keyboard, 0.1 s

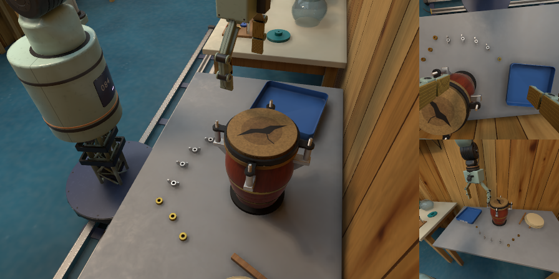R 60 470 714, 1 100 1, 50 -1 86, 176. Base. Camera 1470, -5 72 70, 100 7 0

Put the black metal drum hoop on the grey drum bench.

> d6 s29 e4
